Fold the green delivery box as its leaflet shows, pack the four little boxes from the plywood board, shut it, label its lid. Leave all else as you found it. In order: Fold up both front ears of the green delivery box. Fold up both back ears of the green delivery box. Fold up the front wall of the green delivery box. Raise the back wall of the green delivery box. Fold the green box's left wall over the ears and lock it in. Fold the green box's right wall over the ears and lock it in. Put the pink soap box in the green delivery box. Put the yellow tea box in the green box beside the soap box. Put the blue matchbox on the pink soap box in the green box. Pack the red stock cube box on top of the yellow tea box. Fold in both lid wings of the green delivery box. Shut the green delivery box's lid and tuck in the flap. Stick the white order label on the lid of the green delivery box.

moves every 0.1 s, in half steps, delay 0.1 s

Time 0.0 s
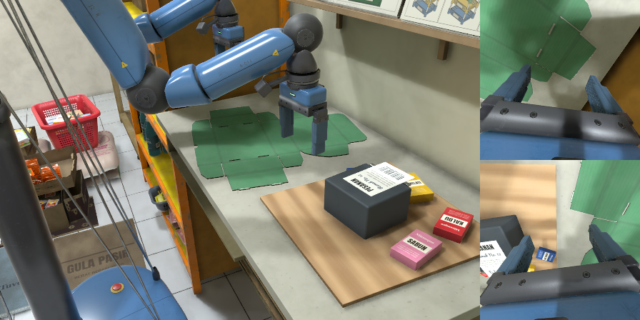C529 R528607455500600500448500585094e452572456 L489596556500600501448499586094e413562551

hold
R500494500 L500494500
R500480500e500482500 L500480500e500482500
R500468500e498466500 L500468500e498466500
R498466500e498462500 L498466500e498462500
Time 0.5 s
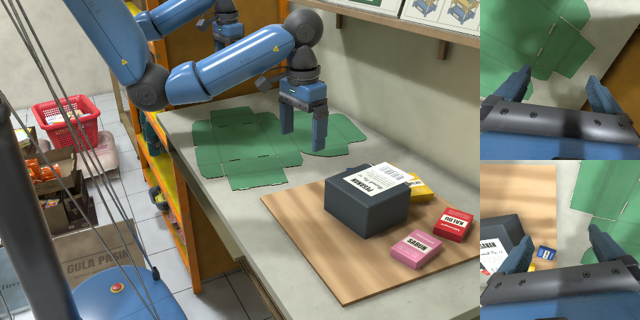C529 R529603455500600500448500585094e452568456 L489592556500600501448499586094e413558551

R498476500e498474500 L496478499e498476500
hold
hold
hold
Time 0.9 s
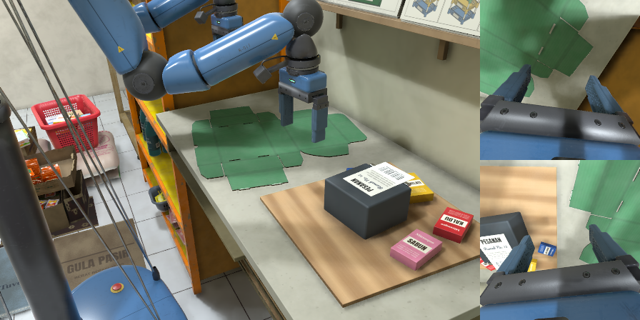C529 R528600455500600500448500585094e452565456 L489590556500600501448499586094e413555551

R500500500 L502498500
hold
B500498500
B499492499
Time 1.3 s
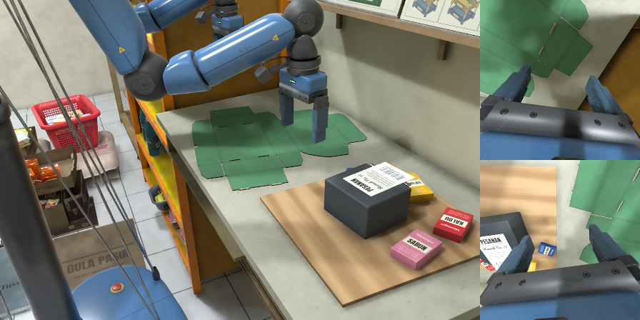C529 R528600455500600500448500585094e452565456 L489589556500600501448499586094e413555551

B497482498
B495471496
B494463495
B493458495
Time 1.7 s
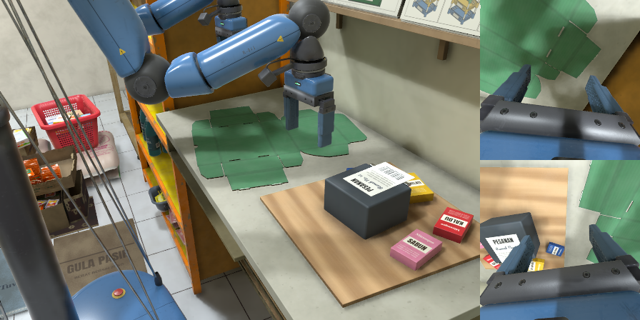C529 R532600444500600499449501586094e456565444 L494590545500600500449500586094e418555540

B493456495
B493458495
B494464495
B495471497
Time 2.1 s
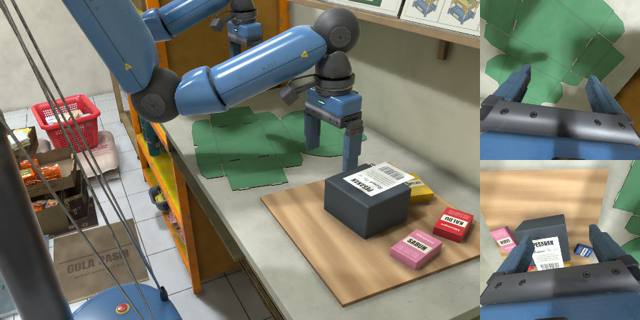C529 R539601422500600500450500587094e462565426 L503589524500600501451499587094e426555522

B497480498
B499491499
hold
hold
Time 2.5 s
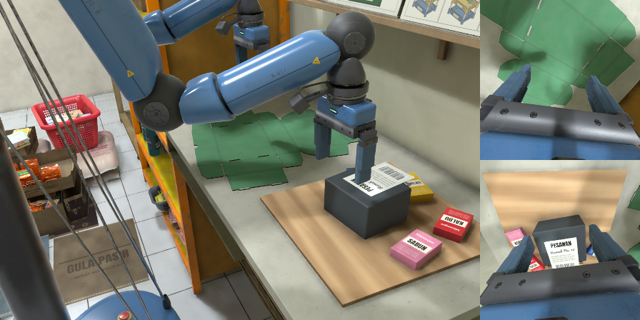C529 R541601416500600500450500587094e464565420 L505589518500600501451499587094e428555517

hold
hold
hold
hold
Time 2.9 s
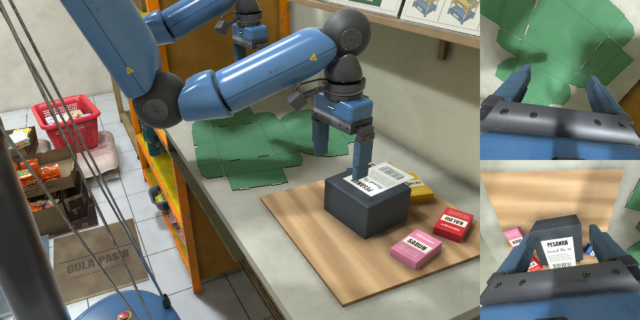C529 R540600418500600500450500587094e464565420 L504589520500600501451500587094e428555517

hold
hold
hold
R462514532500508490460 L470526533501510492460
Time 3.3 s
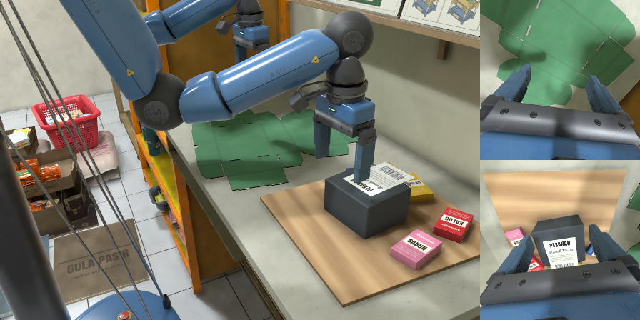C529 R541600417500600500450500587094e464565420 L504589519500600501451499587094e428555517

R427530561499516484460 L443552563503518484460
R407536571499518492460 L424562574503520492460
R403534571499518504500 L420560574503522507460
R405536569500518510460 L425562572502522511460
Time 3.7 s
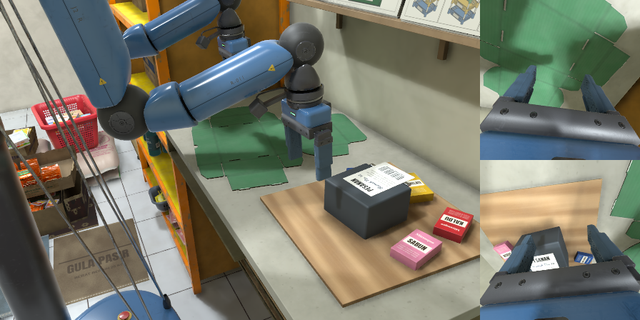C529 R522608432506600498462504592074e443570423 L490602534504600502465499594063e412564521

R411538568500518510460 L431564571503520509460
R413540568499518506460 L433562572501520506460
R411538570500520502460 L431560571502520502466
R409536570500520502469 L430558567502514500500
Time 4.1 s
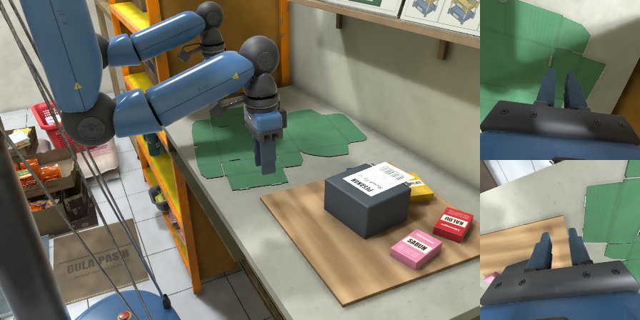C529 R503616447501600497476503597017e428571421 L475616550500600502480498598005e399568523

R409534570500516500500 L432554564502508500500
R414534566500510500500 L449542550502504500500
R421534562 L466530535
R439528548 L485514518
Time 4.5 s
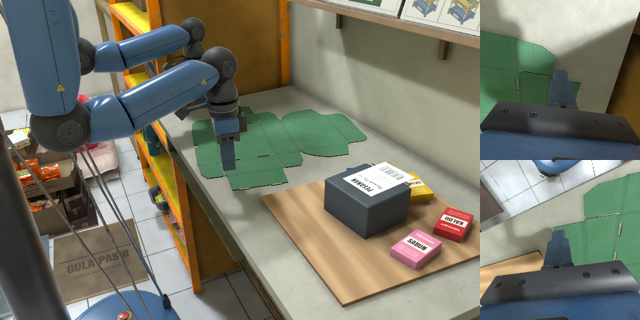C529 R483624462501600496484504599000e421570414 L462626562500600503484497599000e392569523

R457520535 L497504504
R479510519
hold
R498500502
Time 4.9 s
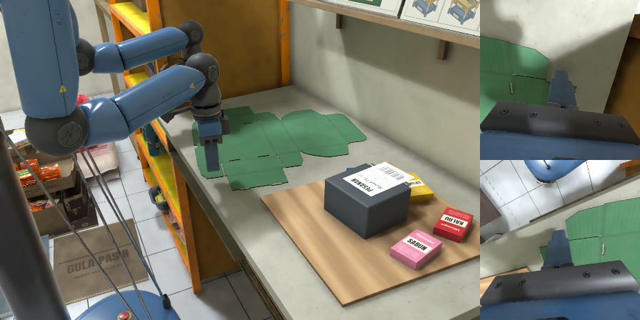C529 R478626466501600496484504599000e421570412 L462626562499600503484496599000e392570523

hold
R500502500 L500502500
R500518498 L500518498
R501534496 L501534496
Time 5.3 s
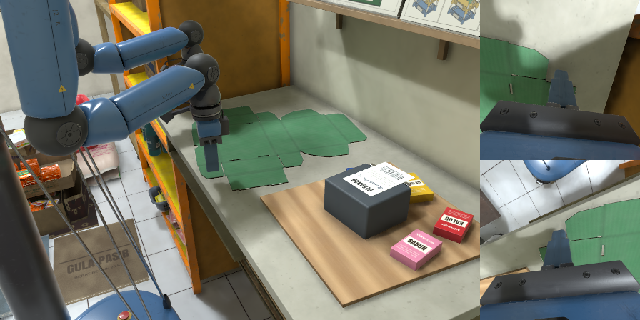C529 R478628466501600496484504599000e421570412 L462628562499600503484496599000e392569523

R501536496 L499536496
R500528498 L498528498
R498514500 L500514500
hold
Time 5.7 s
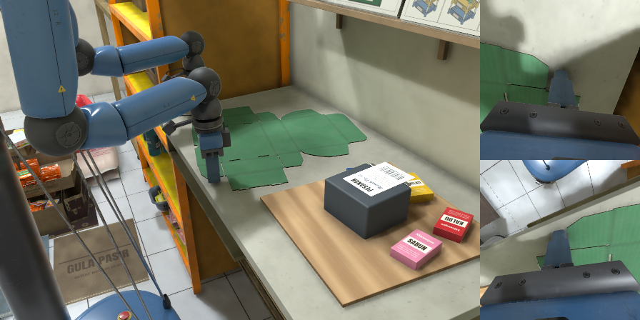C529 R478634466501600496484504599000e420570412 L462634562499600503484496599000e392569523

hold
R500502500
R500502502 L500502498
R498502510 L502504490
R497504518 L499504480
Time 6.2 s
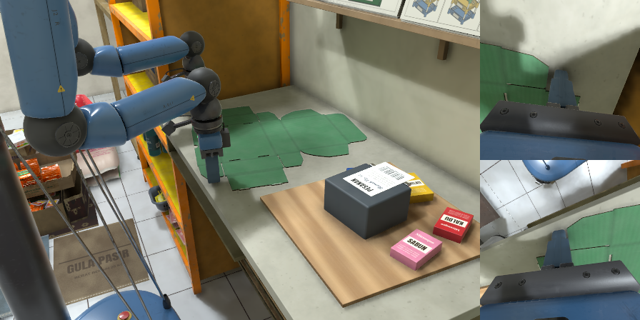C529 R477634466501600496484504599000e421570412 L462634561499600504484496599000e392570523

R497502506500494500500 L481504470498494500500
R497502491500488500500 L461504467498488500500
R495502483500486500500 L448504463498484500500
R493502479502484500500 L444504458498484502500
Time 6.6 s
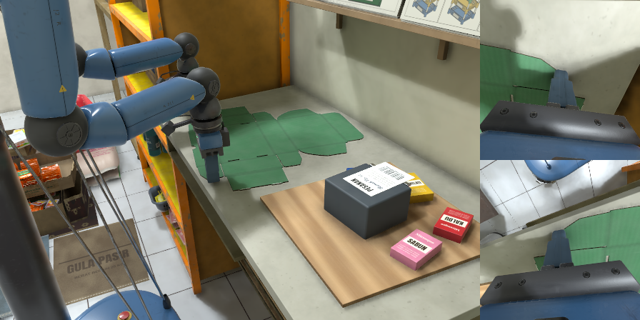C529 R477634465501600496477504597000e420570411 L456634556500600505476495597000e384571518

R494502479502484500500 L443504454497486504500
R495502479500484500500 L445504452496486501500
R497504481500484500500 L447506452496484501500
R496506485502486500500 L452506457496486501500
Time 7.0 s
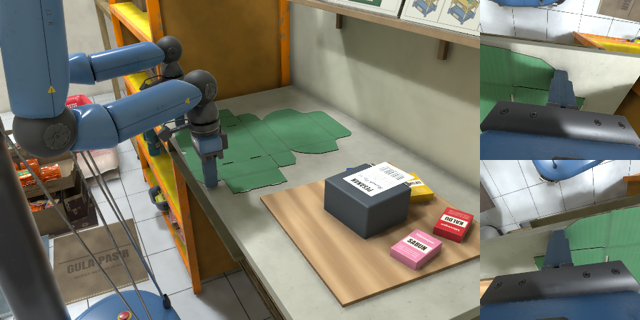C529 R476634461502600496465504594000e417569409 L445634548500600505465495594000e372571513

L469506466495492503500
R496504499500496500500 L488506478
R496502501 L497504483
R496498501 L500498486496500501500
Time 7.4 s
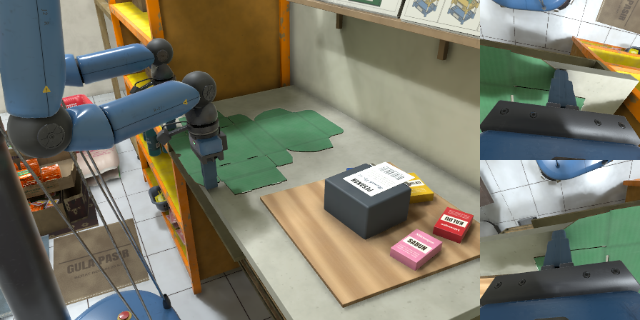C529 R476634459502600496462505593000e416569408 L441634546499600505462495592000e368571511

R495484503 L500486486
R496468510 L504470487
R495458517506500503500 L507460483492500499500
R492456525510500504500 L508456479489500496500
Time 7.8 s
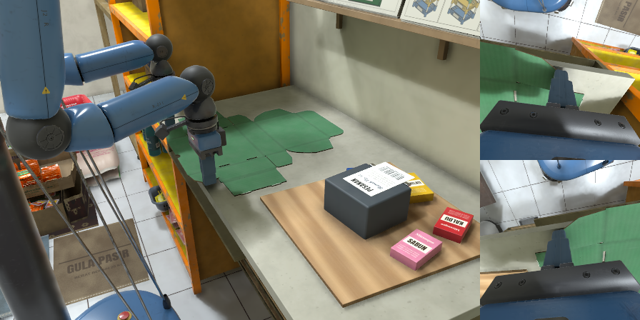C529 R476628459501600496462504593000e416569408 L441628544499600504462496592000e368571511

R488458533 L511458471
R485462538 L514462464
R485470542 L517470460
R484480546 L520480457
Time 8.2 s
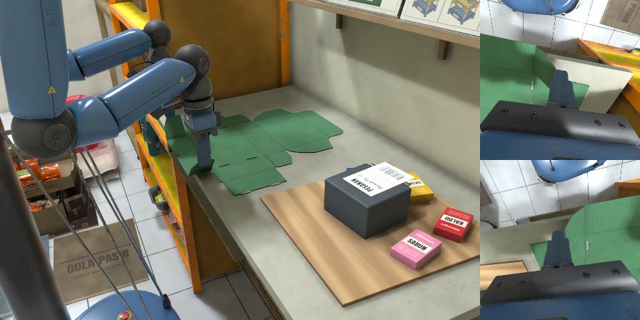C529 R473619466501600499462502593000e419569409 L444619537500600501462499592000e368571512

R480492556 L523492447
R477506563 L526506440
R476528567 L529528436
R477540565 L529540438
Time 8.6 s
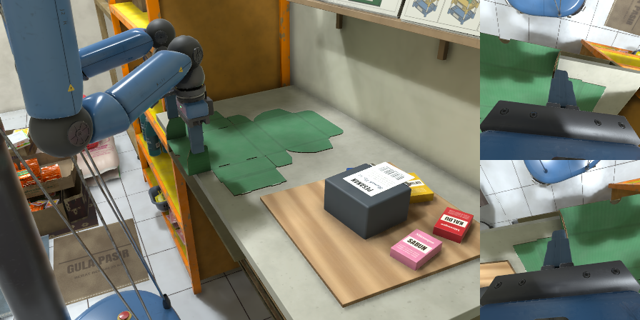C529 R468620479501600499462501593000e425571413 L449620525500600501461499592000e370571514

R480554547 L520554453
R487560530 L511562469498500500500
R494540513 L503540484
R498508502 L499508496
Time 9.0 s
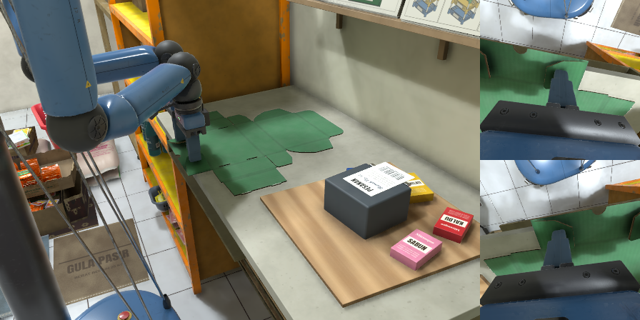C529 R465631487500600499462501593000e428571416 L452631517500600500462500592000e372571515

R503472492 L497472506
R506444487 L496444513
R504424490 L496424511
R509424497 L504424511
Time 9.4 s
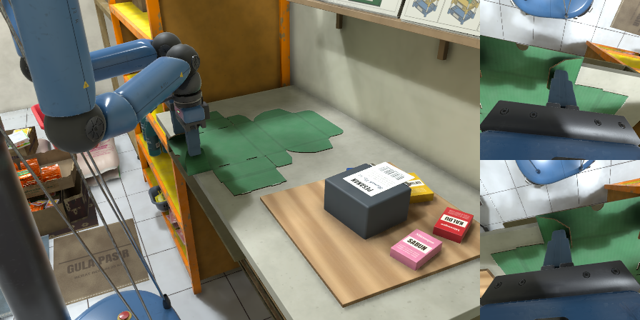C529 R465621485500600500462500593000e427571415 L451621519500600500461500592000e372571515

R552454503 L541454535
R600490507 L576490566
R624514499 L587512588
R628524489 L581522597
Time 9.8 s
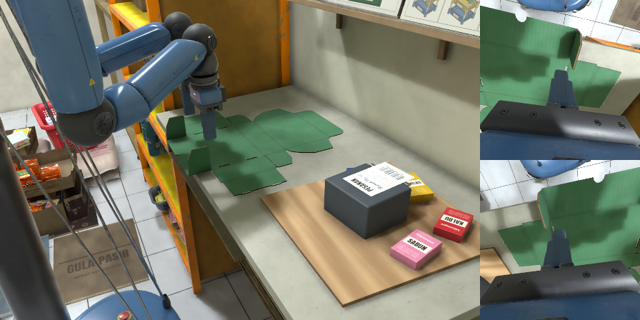C529 R483616485500600500462500593000e433571425 L464616531500600499461500592000e387570517

R621528478 L570528599
R615530471 L562530602
R609530468 L554530600
R602528471 L551528594
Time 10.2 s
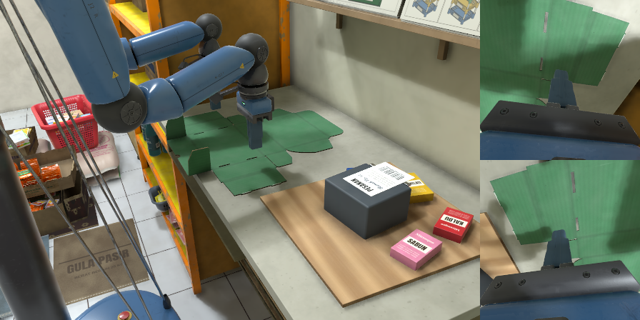C529 R509622479500600500462500593000e445569432 L479623554499600499462501592000e405566526

R583524478 L542524574
R560518484 L532518552
R530510491 L516508527
R507502497 L503500507
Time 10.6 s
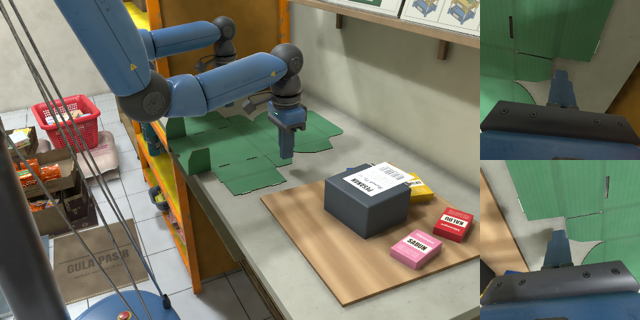C529 R523627476500600499462500593000e454567435 L486627566499600499462500592000e414561532

hold
hold
hold
hold
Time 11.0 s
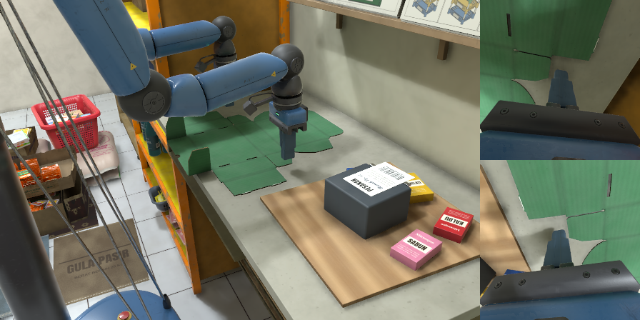C529 R522626476500600500462501593000e454567435 L486626566500600500462500592000e414562532

L502502500
R502500500 L502502498
hold
hold
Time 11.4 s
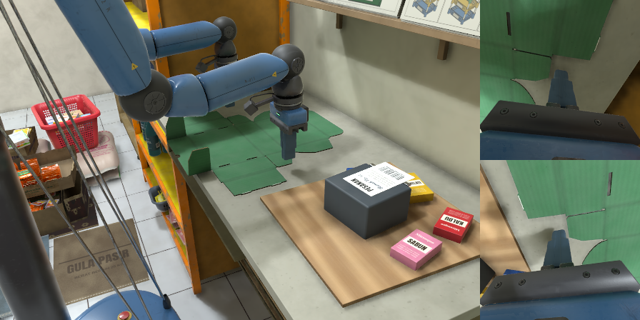C529 R523626476500600499462501593000e454567435 L486627565500600500462500592000e414561532

hold
R500522502498500500500 L504522503504502501500
R499542504494502497500 L505542505506502501500
R500540502 L506538503504502503500
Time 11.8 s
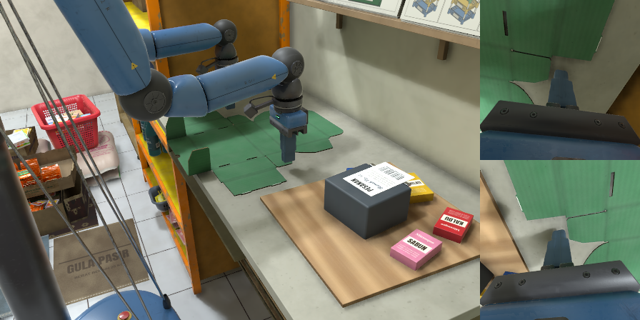C529 R523631476501600497463503593000e454567436 L487631566499600502463498593000e415561532

R500526502498500500500 L502526500
R497512504 L501512496
R496506510 L501506492
R493504515 L505506485500500500500
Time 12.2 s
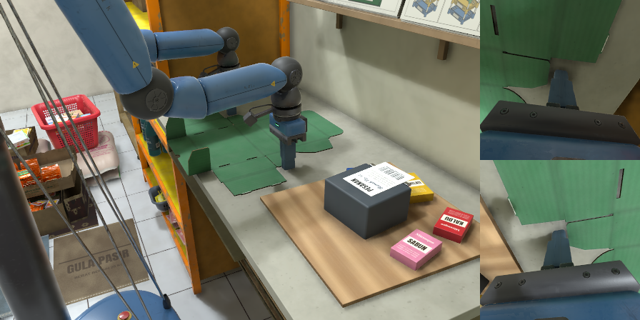C529 R523634477502600496463504593000e455566437 L487634566499600503463496593000e416560533

R493504519 L507506483
L504504487
R497498508 L504500490
R497486508 L504486490
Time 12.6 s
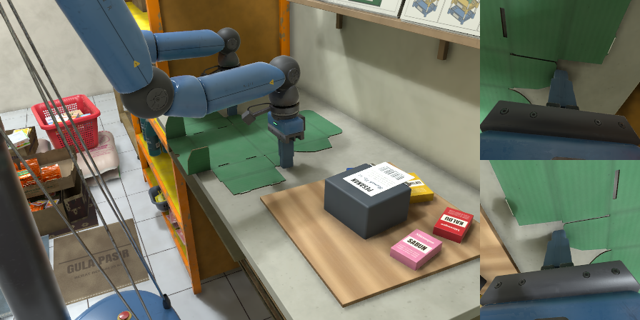C529 R522634478502600495463505593000e455566437 L488634564498600504463495593000e416561532

R496470510 L504470487
R493458515506500503500 L505460481494500497500
R488454522510500504500 L506456475490500496500
R485456530 L509458469
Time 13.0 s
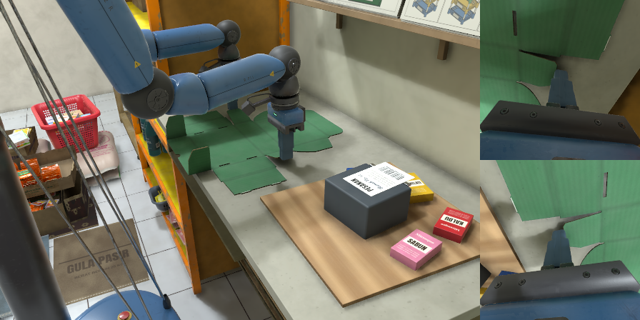C529 R522626480501600498463502593000e454567437 L489626562499600502463498593000e415561531

R484462536 L515464462
R483472542 L515472458
R482480546 L518480454
R479492553 L521494447
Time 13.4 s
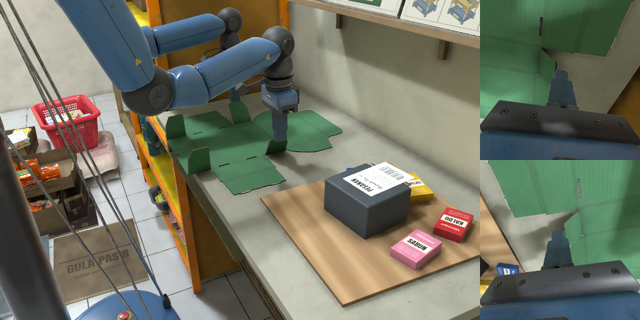C529 R518618488501600499463501593000e455566440 L492618554500600501462499593000e416561528

R475506561 L525506437
R474528567 L526528433
R477540565 L527540438
R480556547 L518556452498500500500
